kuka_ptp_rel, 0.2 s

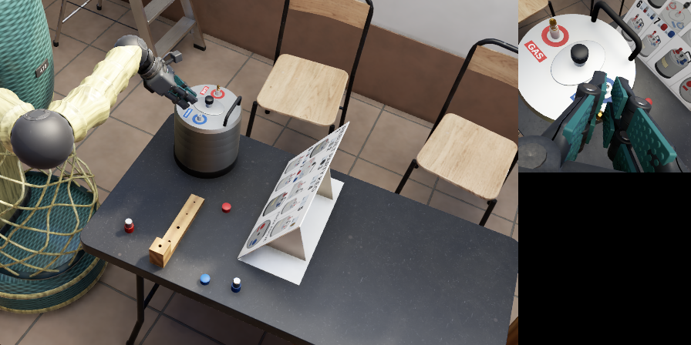R joints 112 29 72 133 58 64 87, 597 90 299, 56 31 -77, 49 -87 0, 9. Torso joints 645. Camera 1082 -1120 1535, -13 64 -76, 94 31 10

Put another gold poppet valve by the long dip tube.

PTP_REL {A1 -0.41, A2 -0.66, A3 -0.31, A4 -2.69, A5 0.31, A6 -1.30, A7 -1.66}
GRIP(0.3)
